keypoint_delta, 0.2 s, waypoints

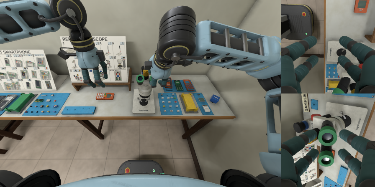R 62 256 310, -3 86 52, 9 52 -85, 34, tips 19 -25 131, 19 25 131, -19 25 131, -19 -25 131. L -169 264 292, 0 100 0, -2 0 100, 34, tips 19 25 131, 19 -25 131, -19 -25 131, -19 25 131. Base. Head 0 50. Camera 1370, 0 77 64, 100 0 0

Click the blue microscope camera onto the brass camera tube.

R501496497498492512500506489t500491500i500508500m500508500r500491500 L500500500500500495500500504t500500500i500500500m500500500r500500500 E499500
